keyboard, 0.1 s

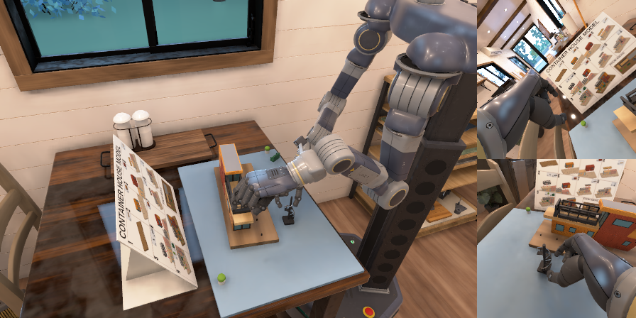R 166 720 714, 5 87 -50, -99 -2 -14, 21, tips 15 22 124, 16 73 125, 6 43 73, -10 41 65, -22 39 58. L 24 541 523, -40 91 -12, 90 42 11, 27, tips 15 -18 124, 15 -75 125, 6 -44 74, -10 -40 66, -22 -39 59. Base. Camera 787, 1 61 80, 100 -1 0

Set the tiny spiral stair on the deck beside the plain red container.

R> d1 f9 s6 z6
